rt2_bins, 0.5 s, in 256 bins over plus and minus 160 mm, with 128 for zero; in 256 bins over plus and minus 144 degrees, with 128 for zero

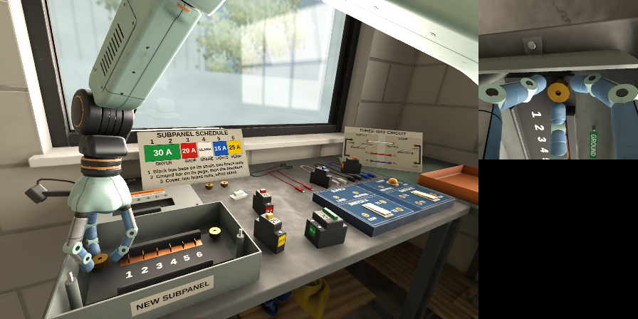R 427 360 35, -17 12 -98, 80 -56 -21, 32, tips 0 -24 147, 21 12 147, -20 12 147. Base. Camera 32 279 330, 86 -41 -30, -42 -91 5

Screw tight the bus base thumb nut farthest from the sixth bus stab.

0 128 128 123 128 128 133 197 128 128 128 128 128 128 127 128 128 128 128 128
